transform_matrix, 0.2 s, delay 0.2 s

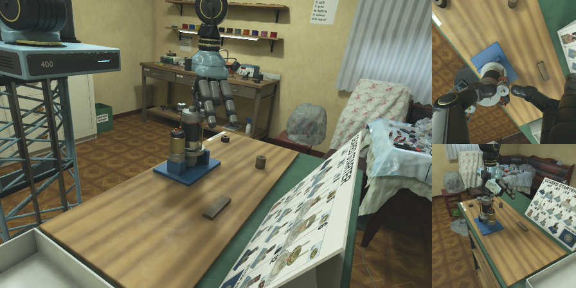R 593 112 211, 1 0 -100, 76 -65 1, 26, tips 0 -26 157, 30 122 159, 0 23 160, -30 122 159. Base. Camera 913 -564 426, -35 86 -38, 91 41 10
matrix: 0.650 0.760 0.010 0.593 0.760 -0.650 -0.003 0.112 0.004 0.009 -1.000 0.211; gripper: 0.026; thumb: 0.000 -0.026 0.157; index: 0.030 0.122 0.159; middle: 0.000 0.023 0.160; ring: -0.030 0.122 0.159
base: 0.000 0.000 0.000

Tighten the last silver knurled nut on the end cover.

matrix: 0.657 0.754 0.009 0.592 0.754 -0.657 -0.001 0.112 0.006 0.007 -1.000 0.210; gripper: 0.021; thumb: 0.000 -0.023 0.158; index: 0.030 0.125 0.156; middle: 0.000 0.020 0.160; ring: -0.030 0.125 0.157
